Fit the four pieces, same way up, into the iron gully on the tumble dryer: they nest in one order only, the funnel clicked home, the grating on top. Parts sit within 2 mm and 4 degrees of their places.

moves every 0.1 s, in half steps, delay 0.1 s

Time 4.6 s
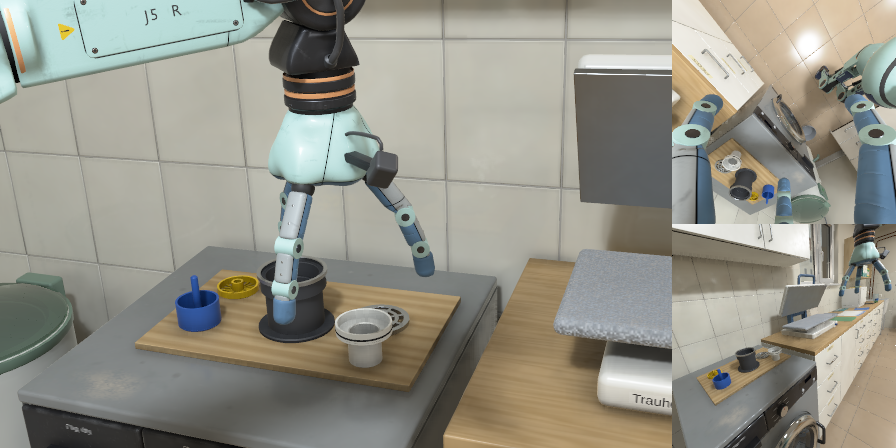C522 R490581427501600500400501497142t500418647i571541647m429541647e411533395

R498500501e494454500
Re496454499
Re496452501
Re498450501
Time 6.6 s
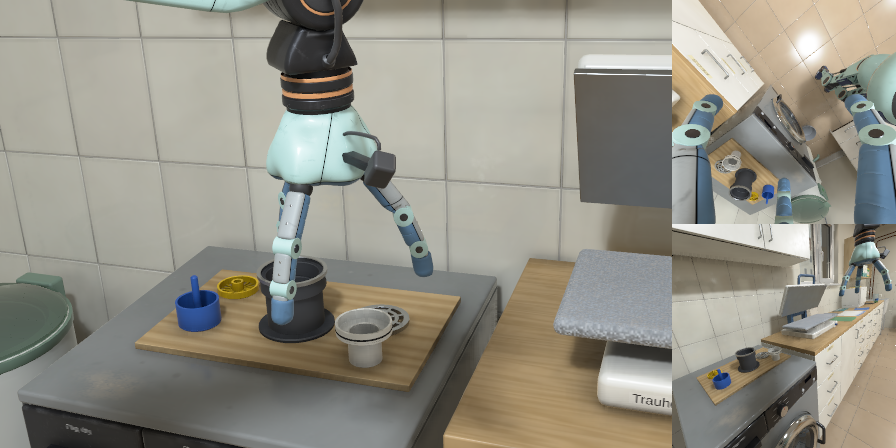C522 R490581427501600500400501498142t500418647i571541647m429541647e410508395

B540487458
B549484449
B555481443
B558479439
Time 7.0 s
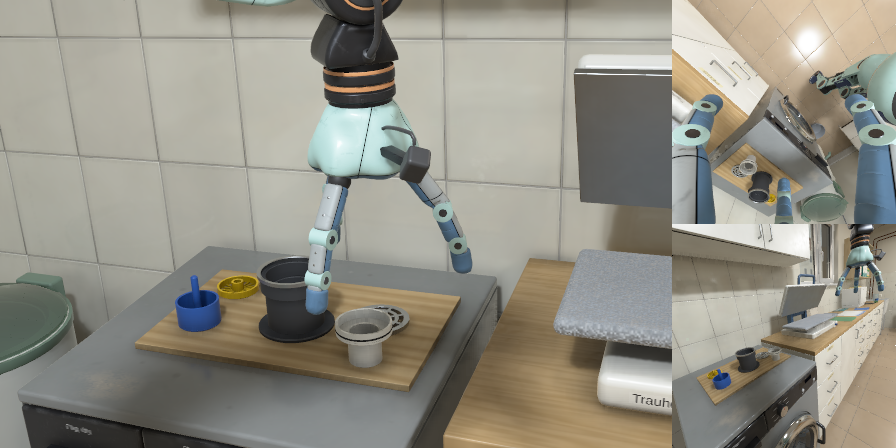C522 R500581430501600500400501509142t500418647i571541647m429541647e417508408

B558479438
B557480439
B551483446
B544485454
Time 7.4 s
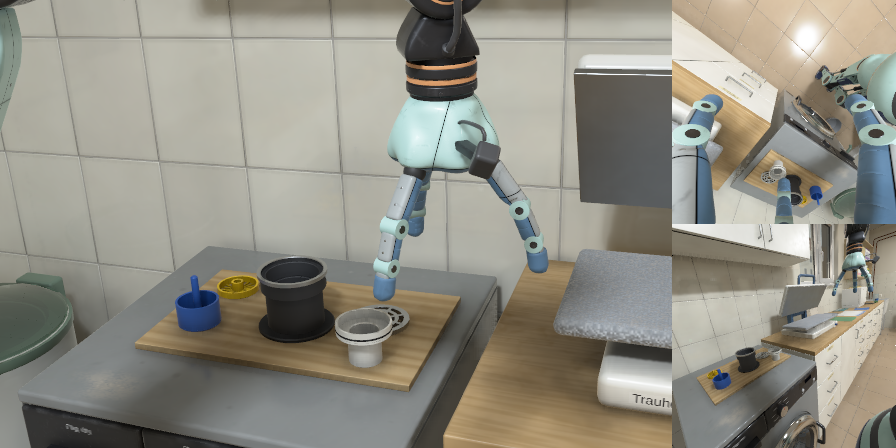C522 R518581432501600500404501528142t500418647i571541647m429541647e432508425

B534488464
B523492475
B510497489
hold
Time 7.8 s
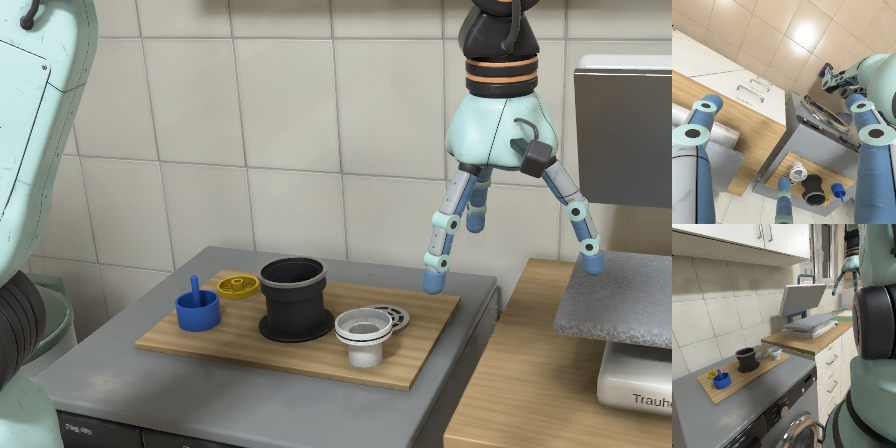C522 R529581432500600500408500539142t500418647i571541647m429541647e442508434

hold
hold
hold
hold
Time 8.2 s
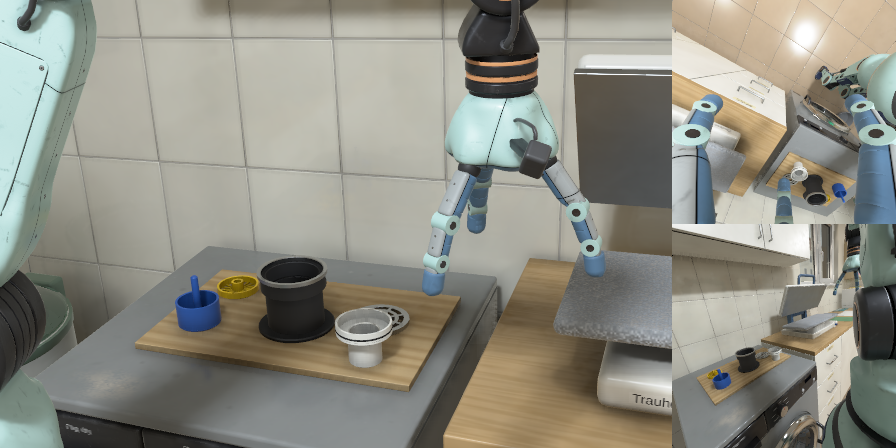C522 R528581430501600500408501539142t500418647i571541647m429541647e442508434

hold
hold
R490506514t500509500i492495500m508495500
R478512530t500512500i490494500m510494500
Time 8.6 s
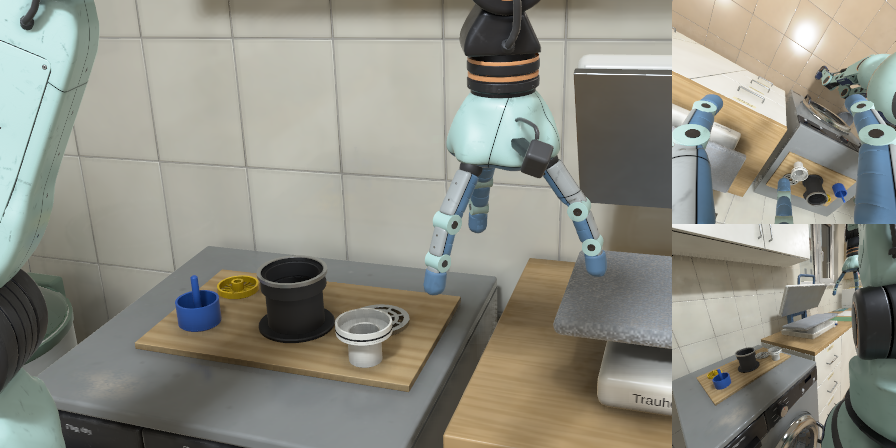C522 R528581431501600500408501539142t500418647i571541647m429541647e442508434

R465518547t500511500i490495500m510495500
R454522559t500508499i491495499m509495499
R447526570t500506500i491495500m509495500
R443530576t500505500i491494500m509494500
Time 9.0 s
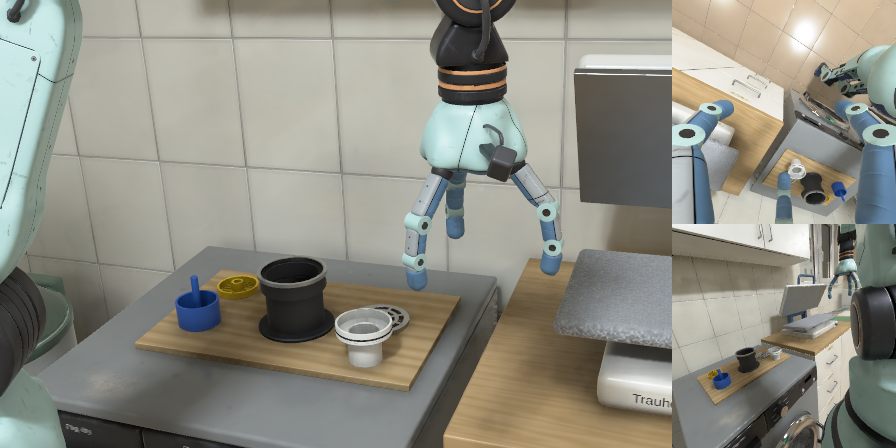C522 R522585441501600500408501539121t500431647i559534647m441534647e437506437

R442532578t500506500i490494500m510494500
R440532581t500507500i490494500m510494500
R440530581t500508500i490495500m510495500
R440530579t500508500i490494500m510494500
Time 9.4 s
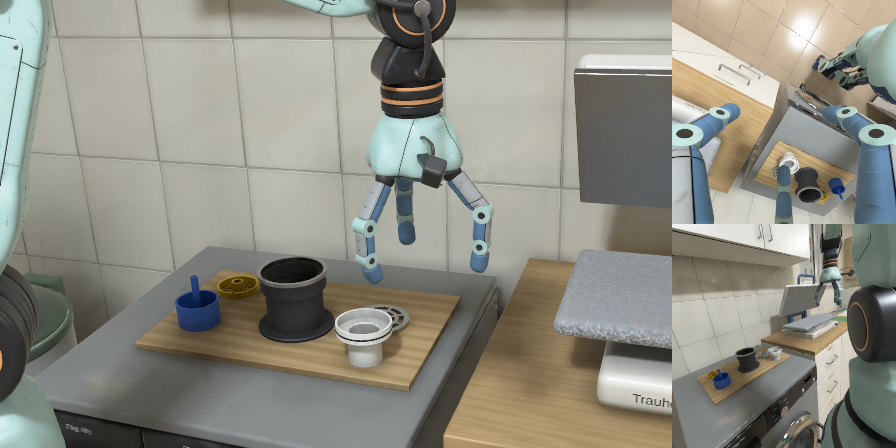C522 R510592458501600500408501539098t500439647i548527647m452527647e429503441

R442530578t500508500i490494500m510494500
R442532578t500508500i490494500m510494500
R444532578t500509500i489494500m511494500
R442530578501500502500t500511500i489494500m511494500
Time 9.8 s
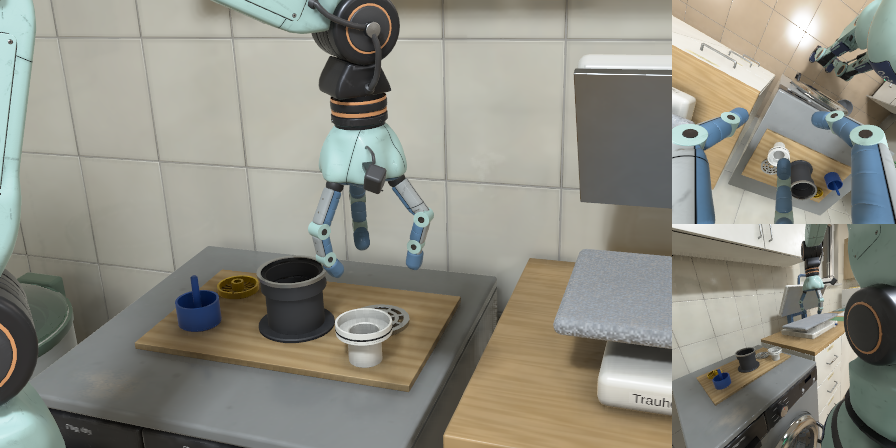C522 R497599476501600500408501539074t500448647i536521647m464521647e424503444

R440532581t500512500i489494500m511494500
R442532580t500512500i489494500m511494500
R444532578t500512500i495497500m505497500
R444532578t500513500i495497500m505497500
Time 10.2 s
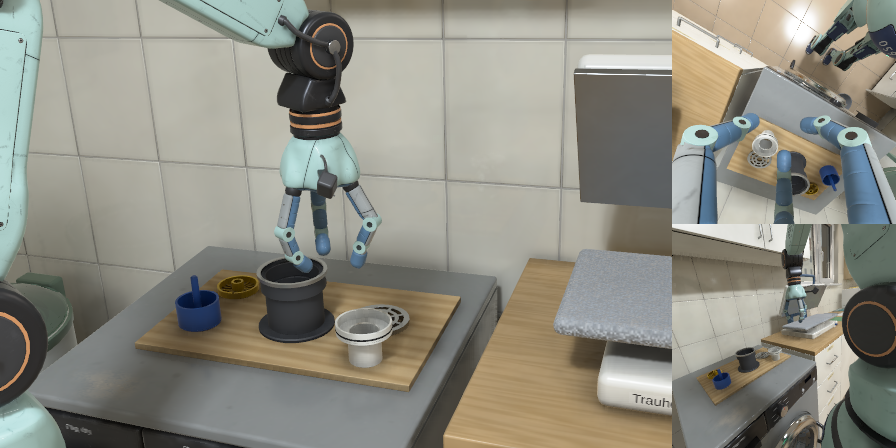C522 R485606494501600499408501539047t500462647i524514647m476514647e423503448

R442530578t500512500
R442532580t500503499i493496498m507496498
R442532580t500504500i499499500m501499500
R442532580t500503500
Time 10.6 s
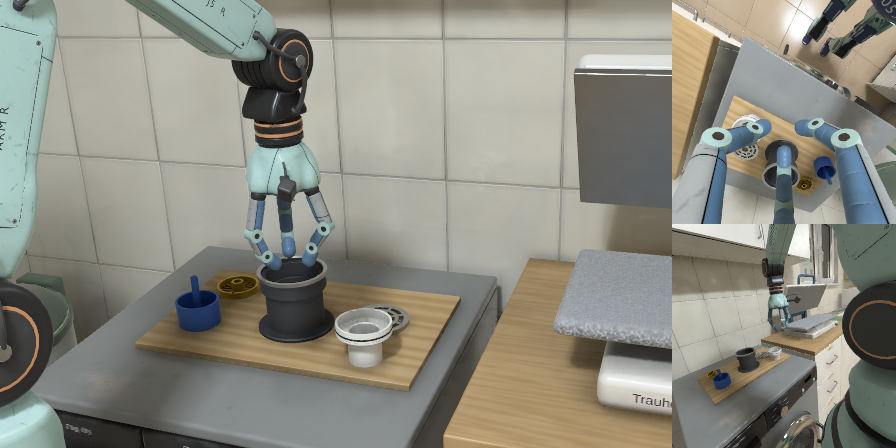C522 R473613511500600499408501539030t500475647i519511647m481511647e424506455

R442532578
R442532580i501501500m499501500
R442532580
R442532580
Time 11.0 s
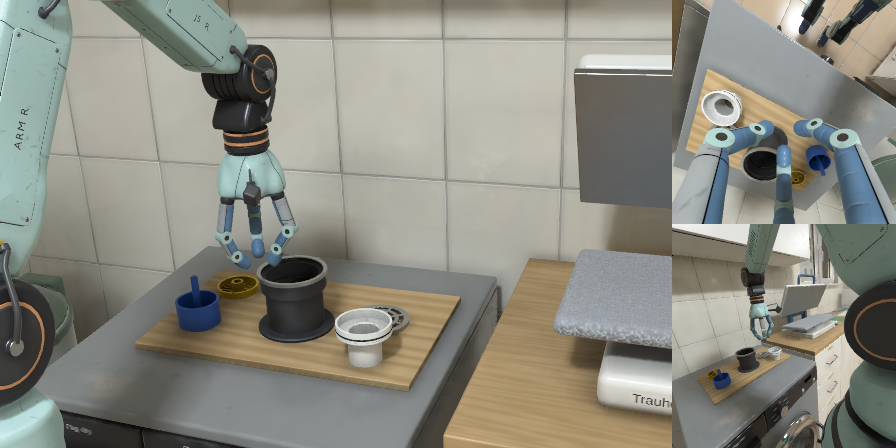C522 R460620529500600499408501539028t500478647i519511647m481511647e424510466

R442532580
R440532581
R442532580
R442532580
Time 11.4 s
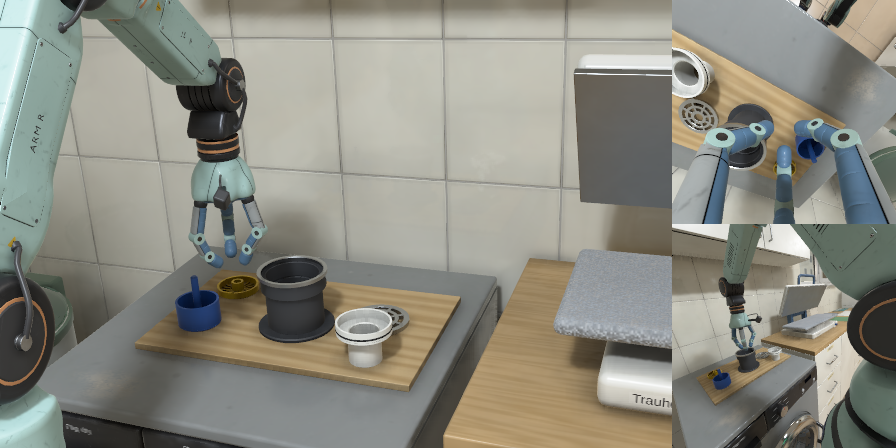C522 R448626547500600499408500539028t500478647i519511647m481511647e423517479

R442530580
R445528575
R453524566
R461520555
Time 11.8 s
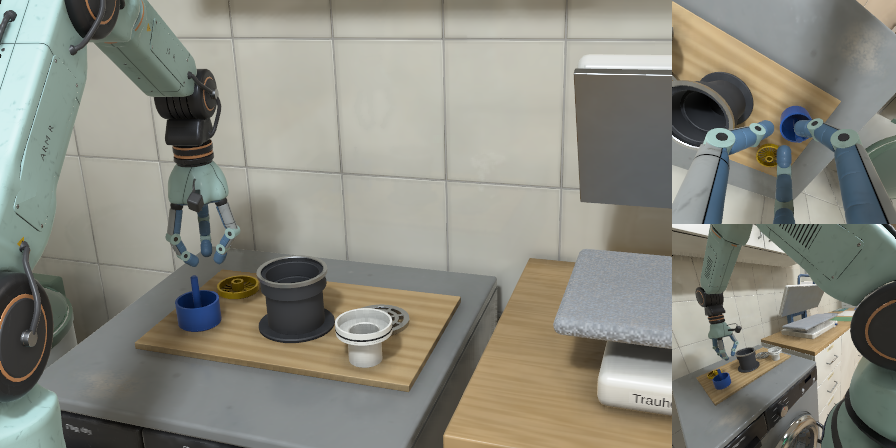C522 R435633564500600499408500539028t500478647i519511647m481511647e420526492

R472514541
R480510528
R490506514
hold
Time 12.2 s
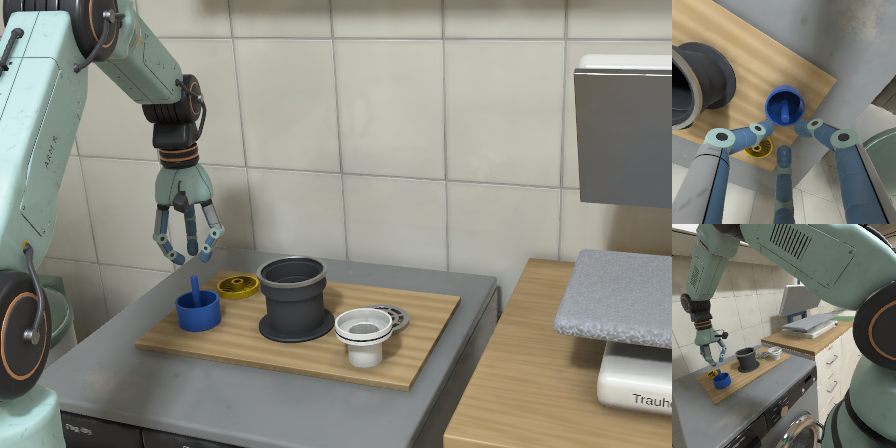C522 R429636574500600500408500539028t500478647i519511647m481511647e417533499

hold
hold
R502506493
R503514489
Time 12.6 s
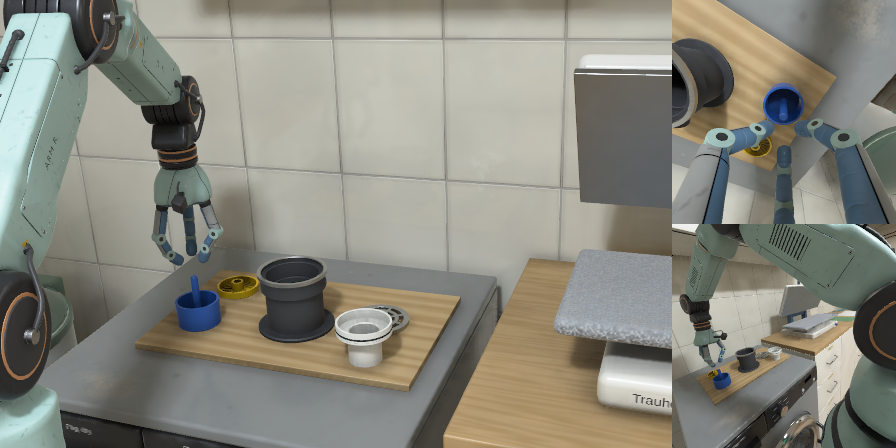C522 R428637575500600500408500539028t500478647i519511647m481511647e417533499

R503512489
R504510492
R503514495
R500520500
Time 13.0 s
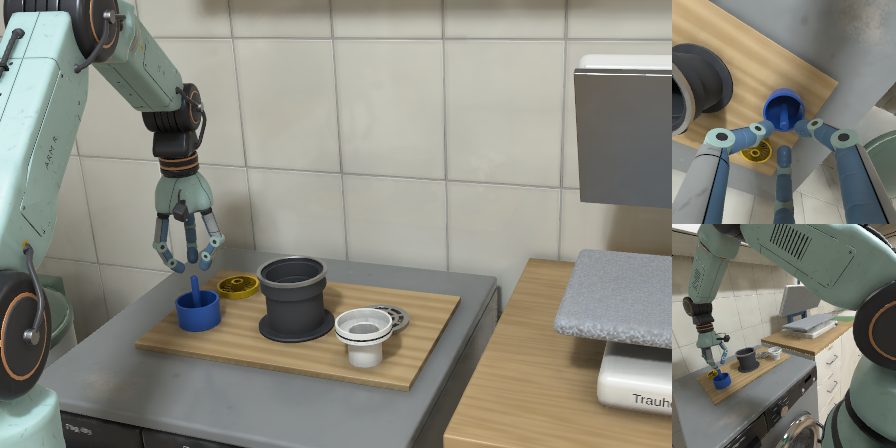C522 R429640573500600500408500539028t500478647i519511647m481511647e417533499

R500518500
R500514500
R500516500
R500520500
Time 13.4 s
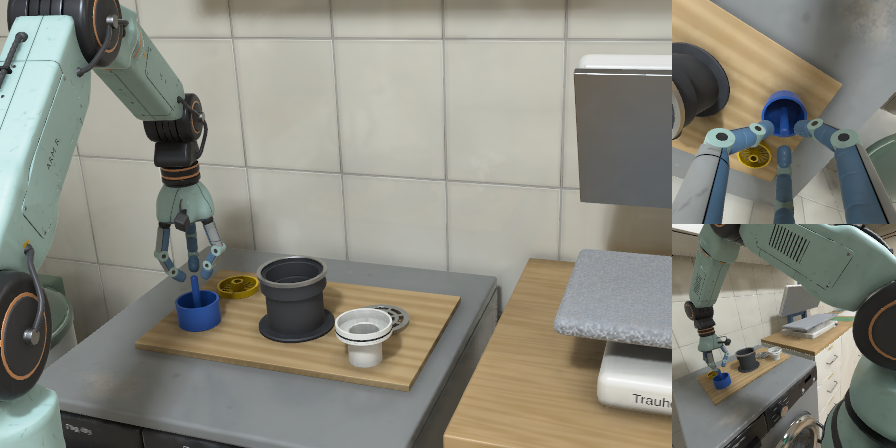C522 R429643573500600500408500539028t500478647i519511647m481511647e418534500

R500518500
R500512500
hold
hold
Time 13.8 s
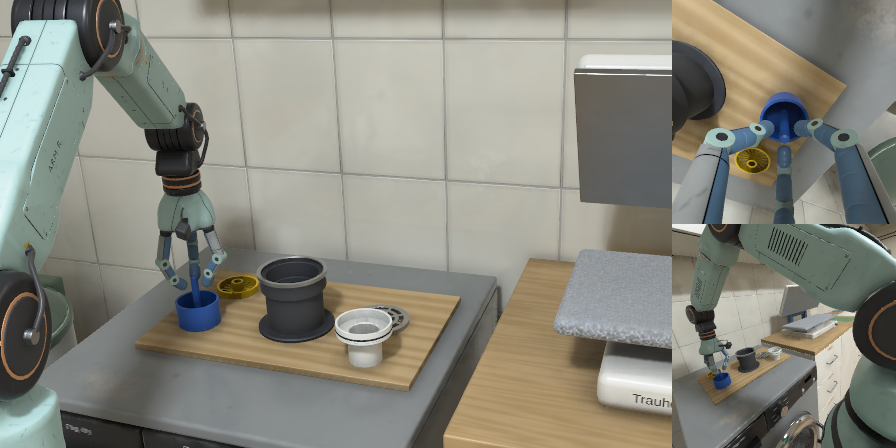C522 R429647573500600500408500539028t500478647i519511647m481511647e418536502

hold
Rt500505500i496497500m504497500
hold
Rt500505500i496497500m504497500
Rt500505500i495497500m505497500
Rt500505500i495498500m505498500
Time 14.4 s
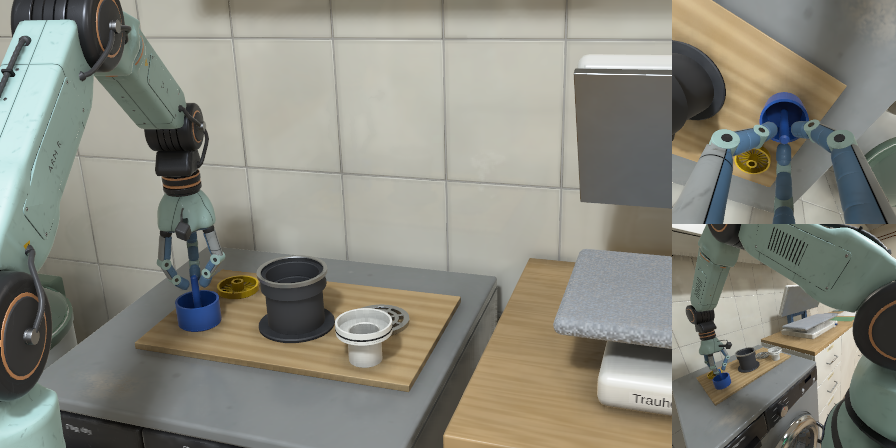C522 R429647573500600500408500539019t500483647i516509647m484509647e418536502

Rt500505500i495498500m505498500
Rt500505500i495497500m505497500
Ri497498500m505497500
Rt500504498i495497497m505497497
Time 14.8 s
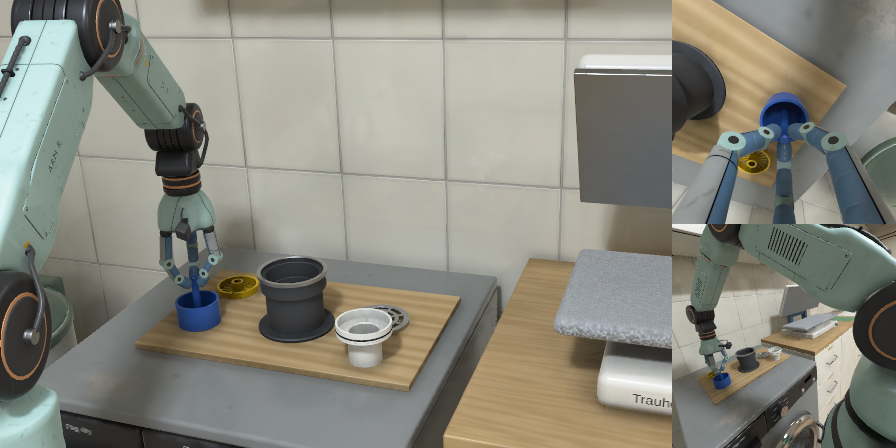C522 R429647573500600500408500539010t500488647i511507647m489507647e418536502

Rt500509495i488493492m512493492
Rt500515491i481489487m518489487
Rt500515491i481489487m519489487
R502492499
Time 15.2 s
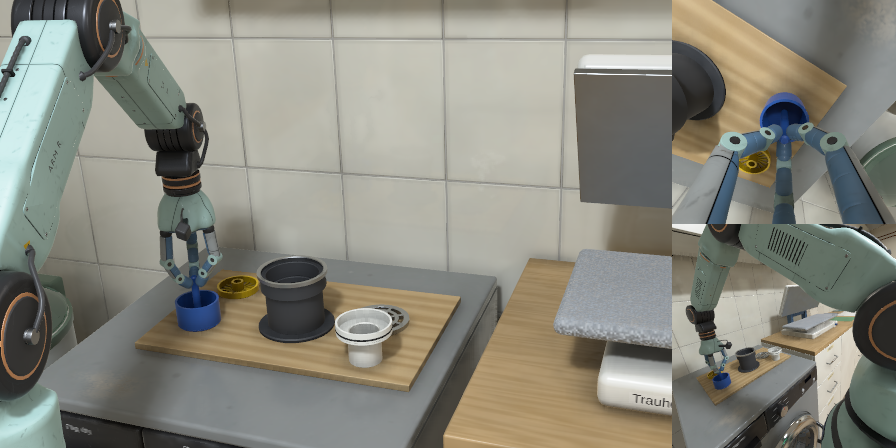C522 R429647573500600500408500539006t500489646i510506647m490506646e418536502

R504478501
R512460498t500513492
R520444496
R528428497
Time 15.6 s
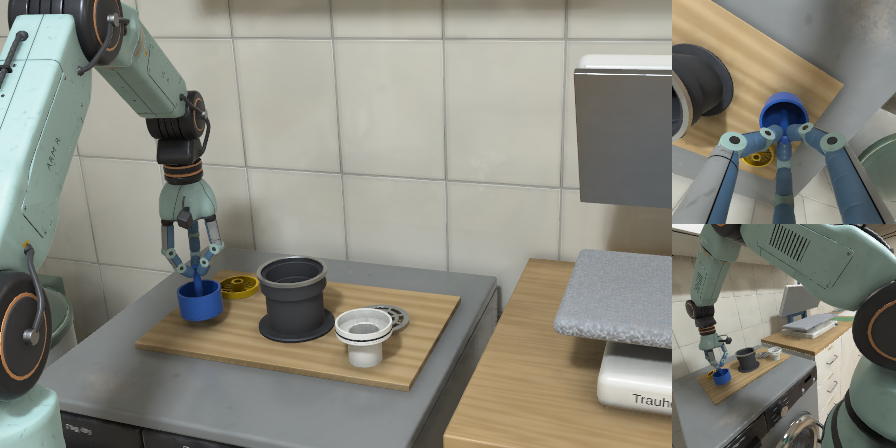C522 R431640572500600500408500539006t500490646i510506646m490506646e418534500

R539414496
R554412492
R569422492
R583446489
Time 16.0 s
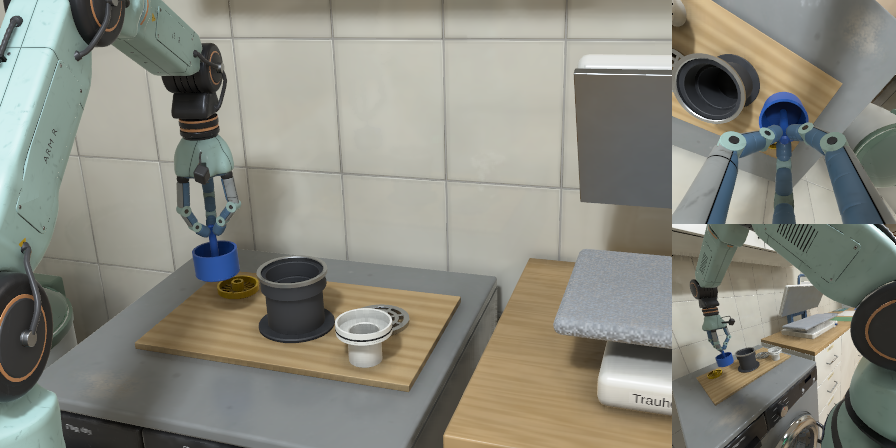C522 R441622570500600501408499539006t500489646i510506646m490505646e421527493

R595472487
R595492487
R582504487
R560508491
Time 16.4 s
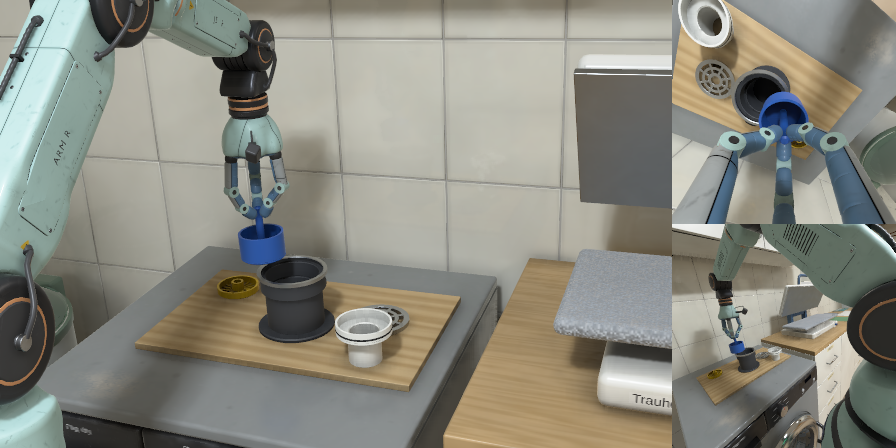C522 R460617567499600500408499539006t500489646i510506646m490505646e429527491

R544508494
R528506497
hold
hold
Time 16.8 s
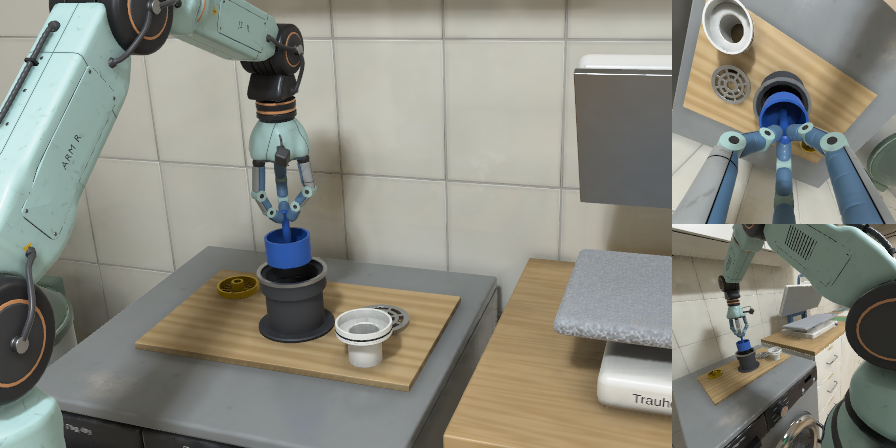C522 R469618566500600500408500539006t500489646i510506646m490505646e434530491

hold
R500500500
R500502500
R502510499
R504522499503500501500
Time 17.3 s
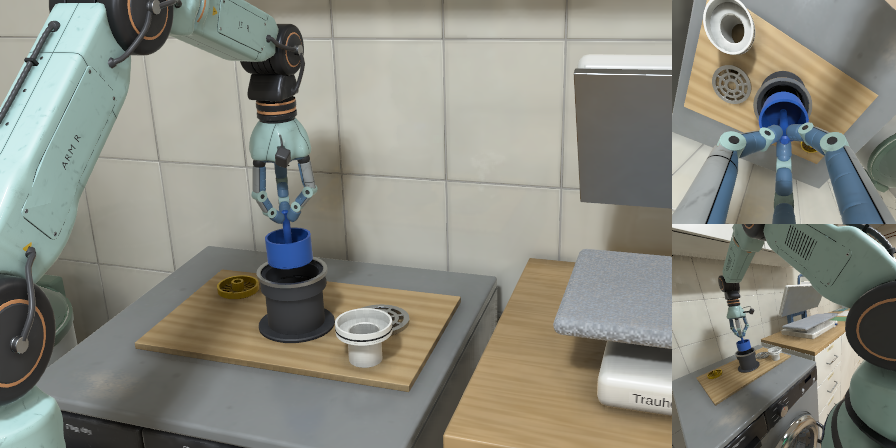C522 R469619566500600500408500539006t500489646i510506646m490505646e434530491

R504538499
R503550497501500502500
R501558497501500502500
R500558500
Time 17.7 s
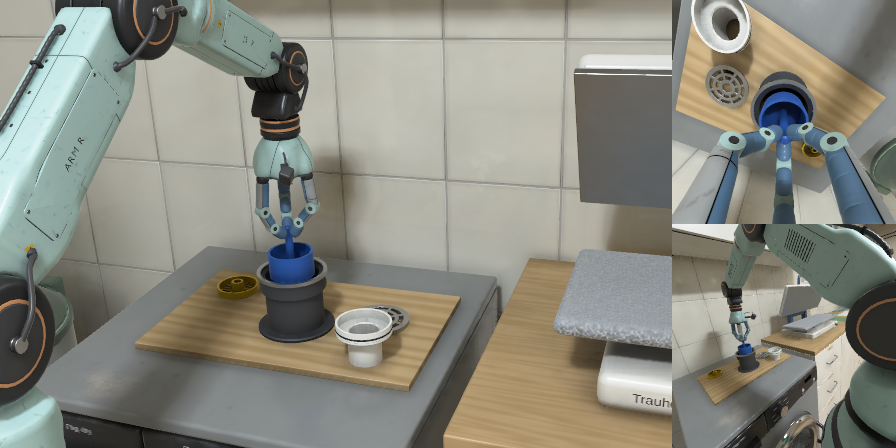C522 R469626565499600501408498539006t500489646i510506646m490505646e435532493

R500558500
R500554500
R499548498
R500540500
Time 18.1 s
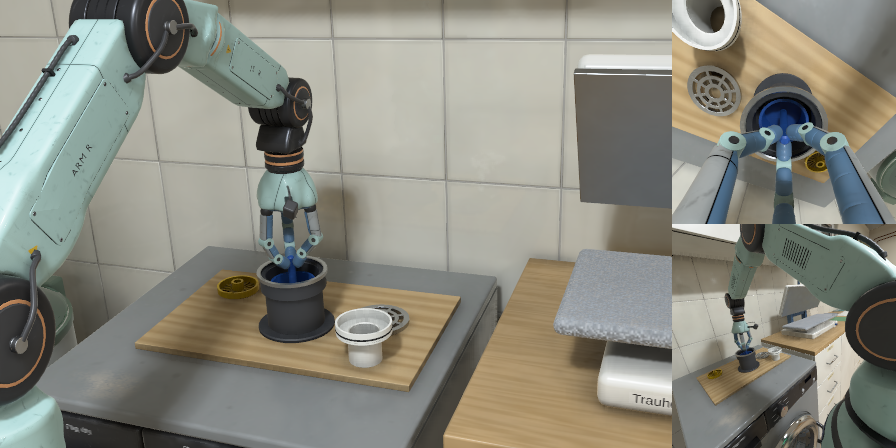C522 R470639566498600501408498539006t500489646i510506646m490505646e437536496

R500528500
R500514500
Rt500513493m519491487
hold
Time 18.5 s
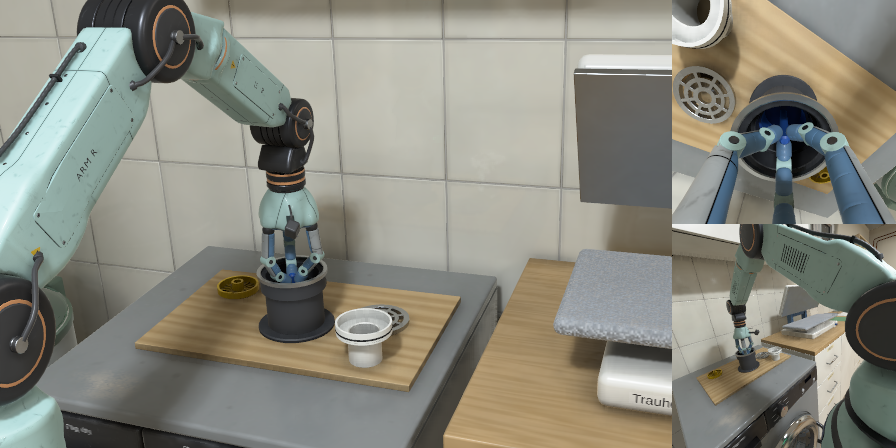C522 R470645565498600501408498539006t500489646i510506646m490505646e438539498

hold
Rt500507497i490494495m510495495
Rt500500499i499500500m500499500
R500498500t500498500i502501500m498501500
R500496500t500496500i503502500m496502500
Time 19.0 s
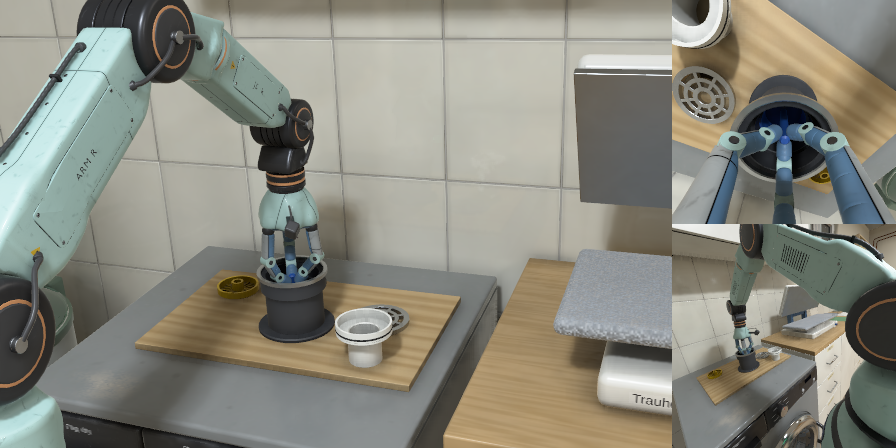C522 R470645565498600502408498539007t500489646i511506647m490506647e438539498

R500488500t500491500i508505499m492505499
R500476500t500490500i508505500m492505500
R500460500t500494500i506503500
R505448496m497502500
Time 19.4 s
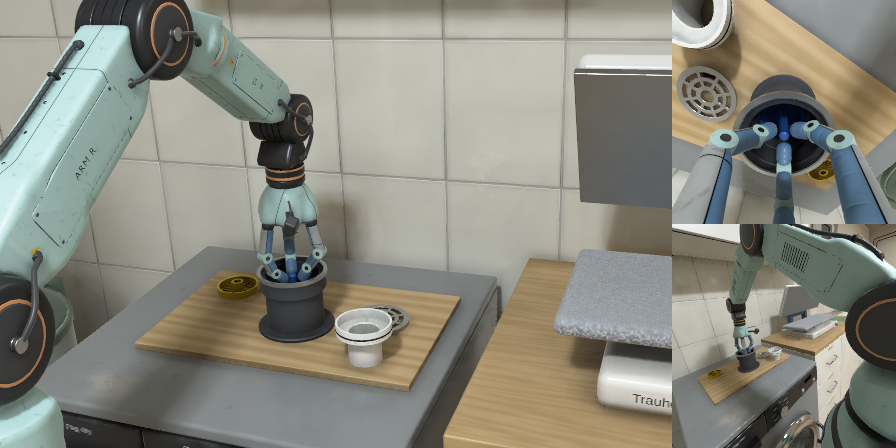C522 R470643565498600502408498539023t500480646i517510646m484509646e437538497

R526456470
R551474443
R561492429
R564504426
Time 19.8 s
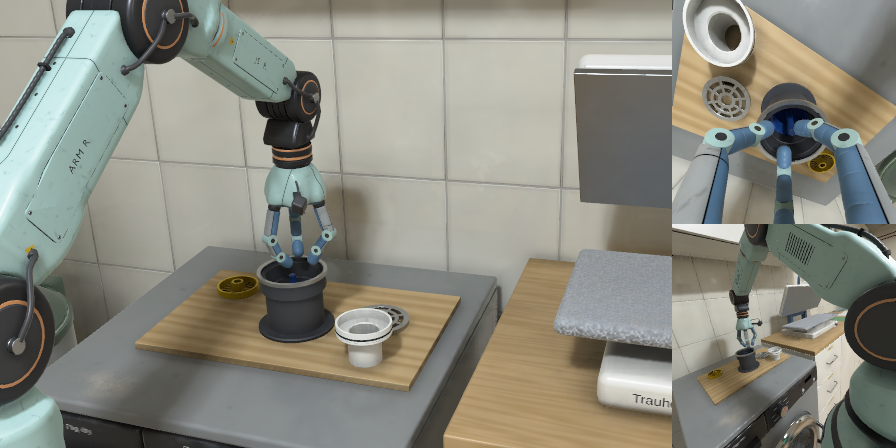C522 R475634559499600502408498539028t500478646i519511647m481511646e438532491

R563514429
R559522432497500499500
R550528441
R539528453
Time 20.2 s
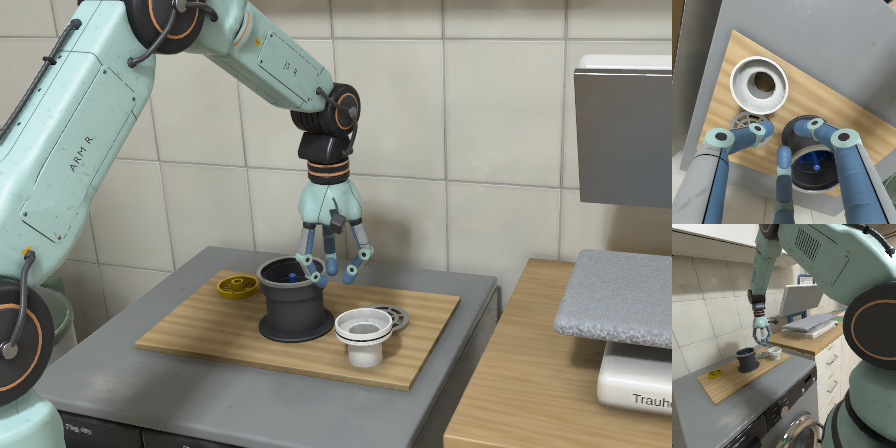C522 R488637543499600502408498539028t500478646i519511647m481511646e444529484

R527524468499500498500
R518518479
R509512489
R503504497
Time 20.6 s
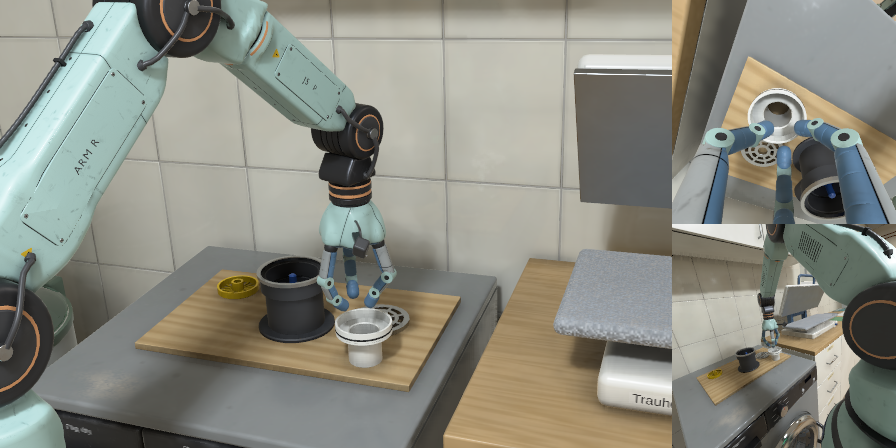C522 R495642535499600501408499539028t500478646i519511647m481511646e448529482

hold
hold
R503506501497500499500t500493500i506504500m495503500
R506514500t500481500i516509500m484509500
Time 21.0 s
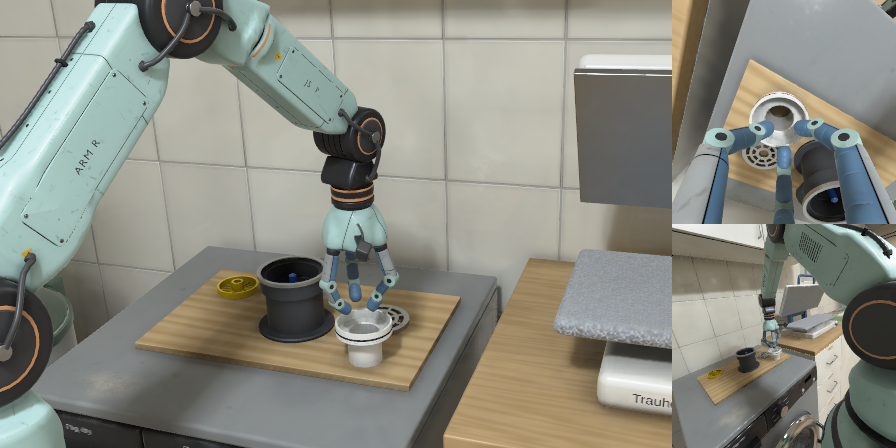C522 R495642535500600501408499539028t500478646i519511647m481511646e448529482

R507518502t500470500i525515500m475515500
R507518502t500471500i526515500m474515500
R504518501
R502518499
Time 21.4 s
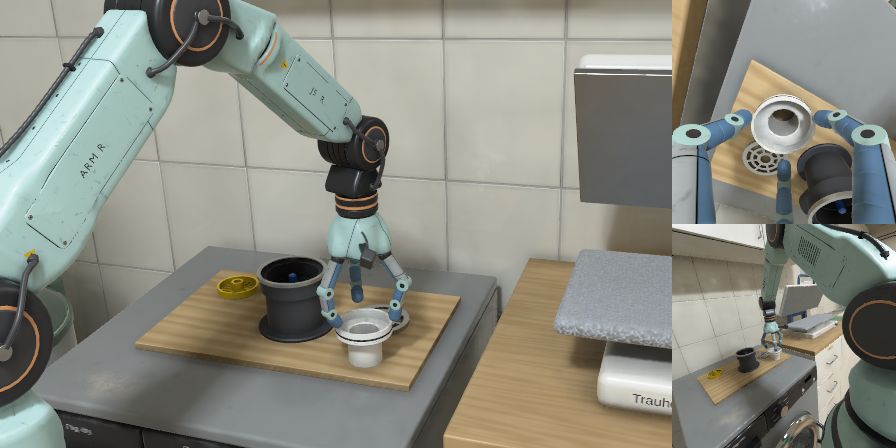C522 R497646535500600500408500539086t500448647i544525647m456525647e450532483

R500516500m496502500
R500512500
R500510500
R500508500
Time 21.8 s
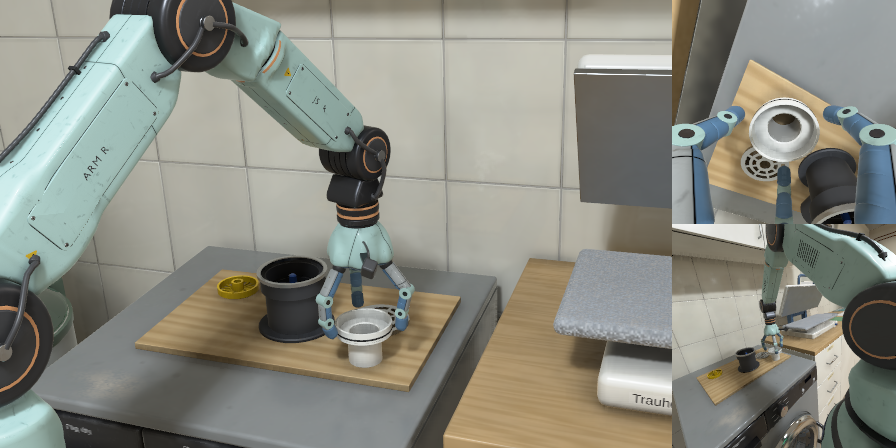C522 R497649535500600500408500539099t500443646i550529647m450529647e451534484

hold
R500502500
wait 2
Rt500507500i495497500m505497500
Rt500513500i490494500m510494500
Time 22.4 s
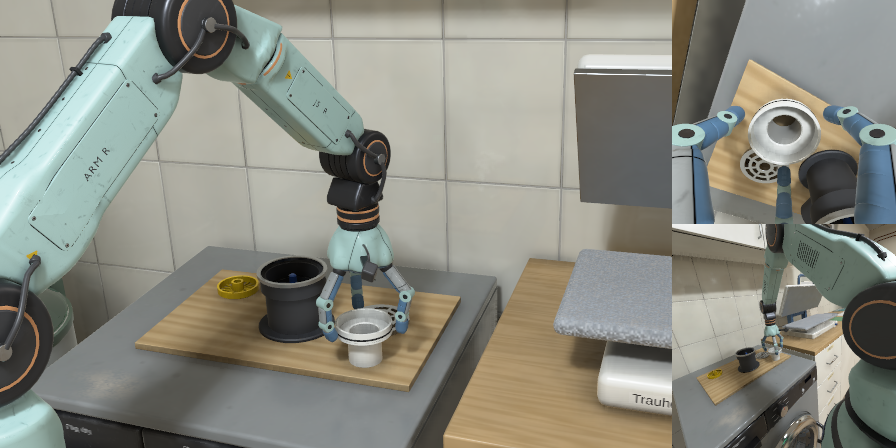C522 R497650535500600500408500539099t500443646i550529647m450529647e451534485

Ri490494500m510494500
Rt500510500i490494500m510494500
Rt500501500i497498500m503498500
Rt500505499i492495499m508495499
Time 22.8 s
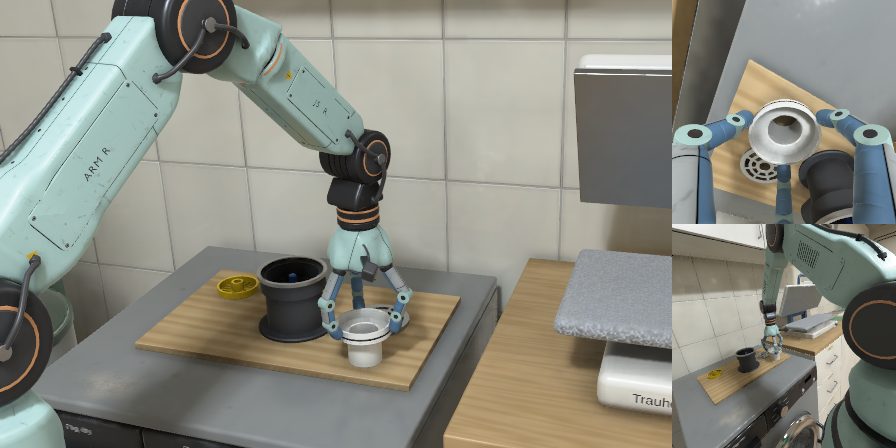C522 R497650535500600500408500539080t500453647i542524647m458524647e451534485

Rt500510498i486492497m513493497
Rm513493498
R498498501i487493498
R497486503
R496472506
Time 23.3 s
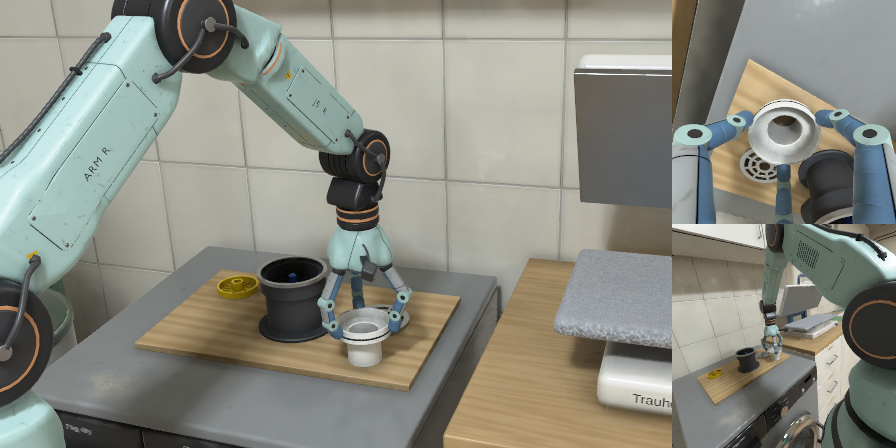C522 R496650535500600500408500539078t500454646i541523646m459523646e451534485

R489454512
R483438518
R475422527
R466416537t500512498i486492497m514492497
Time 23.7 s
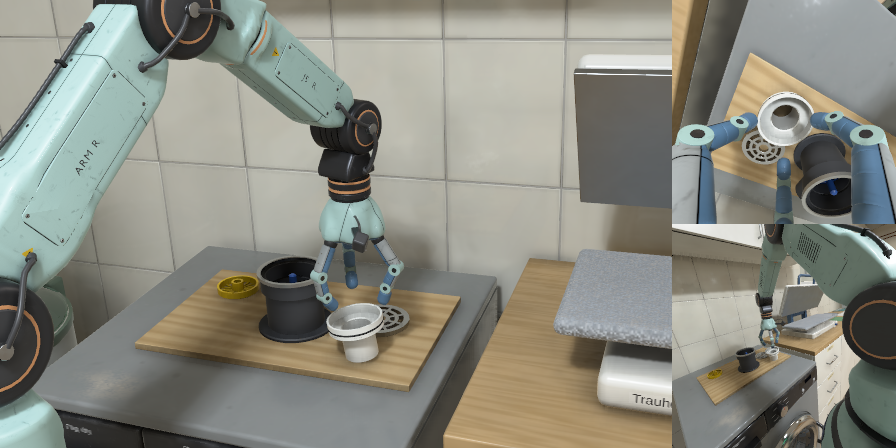C522 R494638538500600500408500539061t500461645i533519645m467519645e447530483

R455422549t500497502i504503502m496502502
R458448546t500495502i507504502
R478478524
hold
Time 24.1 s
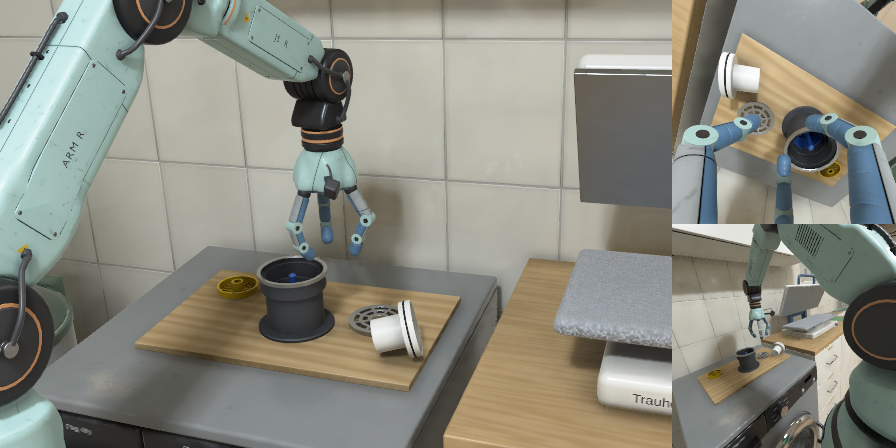C522 R485624547500600500408500539061t500460647i533519646m467519647e441526483

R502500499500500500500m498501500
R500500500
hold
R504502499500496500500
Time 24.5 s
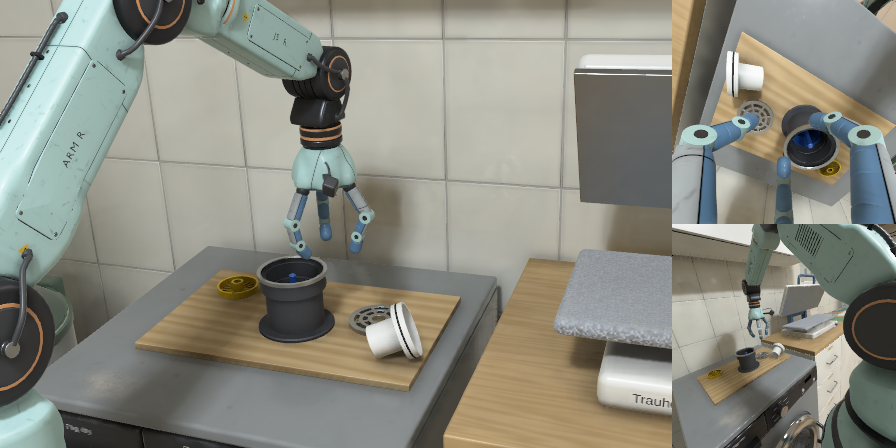C522 R485624548500600500408500539066t500459647i535520647m465520647e440526483

R516506491500482500500
R530512482500468500500
R544518473500464500500
R554524465500462500500
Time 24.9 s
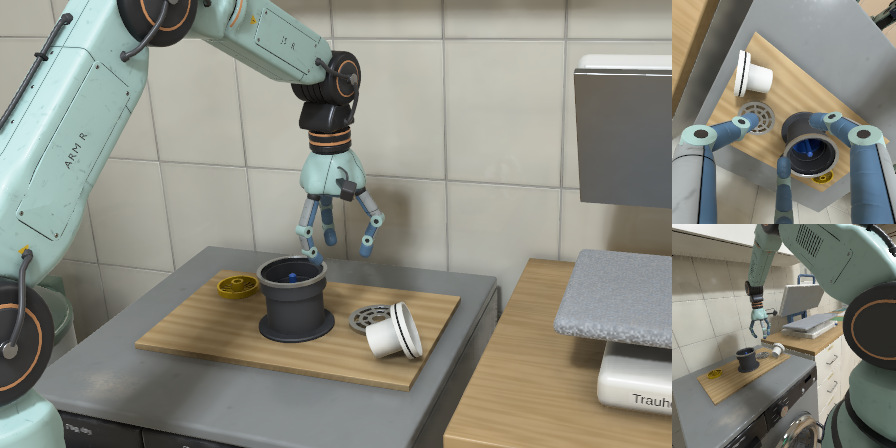C522 R490626545500600500403500523066t500459647i535520647m464520647e442526483

R561528461500462500500
R561532461500464500500
R549538469500464500500
R533538479500466500500
